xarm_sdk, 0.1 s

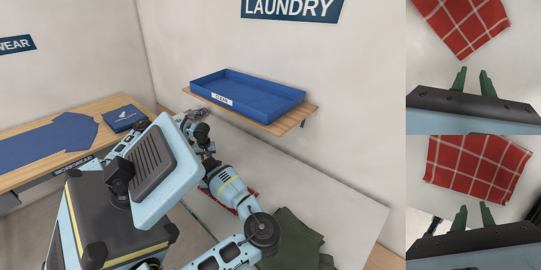R 486 -13 88, 19 1 -98, 67 -74 12, 30. L 589 188 91, 9 -2 -100, -79 60 -9, 30. Base. Camera 124 -463 860, 46 66 -59, 80 -60 -6
right.set_servo_cartesian([485.8, -13.4, 88.4, 173.0, -8.5, 43.2])
right.set_gripper_position(230)
left.set_servo_cartesian([588.7, 187.5, 91.5, -174.9, 2.2, -126.9])
left.set_gripper_position(235)
base.move(0.0, 0.0, 0.0)

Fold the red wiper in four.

right.set_servo_cartesian([483.8, 9.4, 87.3, 174.4, -7.7, 37.6])
left.set_servo_cartesian([600.6, 186.1, 90.3, -176.5, 2.0, -134.4])
base.move(0.0, 0.2, 0.0)
